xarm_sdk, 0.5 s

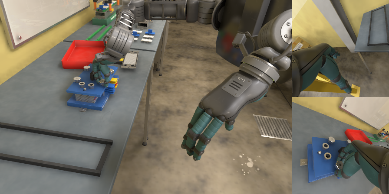R 515 -291 85, -1 0 -100, 15 -99 0, 26, tips 14 23 124, 24 64 126, 6 65 126, -10 40 66. L 497 235 229, 0 0 -100, -100 0 0, 96, tips 15 12 123, 21 -106 124, 4 -106 125, -12 -107 122. Base. Camera 792 433 533, -46 -69 -56, -85 53 5
right.set_servo_cartesian([514.7, -290.7, 84.6, -179.8, 0.4, 8.9])
right.set_gripper_position(233)
right.move_thumb(13.8, 22.8, 124.4)
right.move_index(23.7, 63.7, 125.8)
right.move_middle(6.4, 64.6, 125.6)
right.move_ring(-10.2, 40.4, 66.1)
left.set_servo_cartesian([496.9, 234.6, 229.2, -180.0, 0.0, -90.0])
left.set_gripper_position(850)
left.move_thumb(15.1, 12.0, 123.1)
left.move_index(21.1, -105.7, 124.2)
left.move_middle(4.0, -106.2, 125.3)
left.move_ring(-12.5, -106.9, 121.5)
base.move(0.0, 0.0, 0.0)

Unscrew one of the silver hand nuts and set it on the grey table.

right.set_servo_cartesian([513.1, -289.5, 82.0, -179.0, -0.2, 61.9])
right.set_gripper_position(60)
right.move_thumb(15.8, 45.8, 118.0)
right.move_index(22.5, 51.3, 121.2)
right.move_middle(5.4, 52.9, 121.3)
right.move_ring(-10.2, 40.4, 62.0)
left.set_servo_cartesian([496.2, 234.8, 228.8, -180.0, 0.0, -90.0])
base.move(-0.1, 0.0, 0.0)
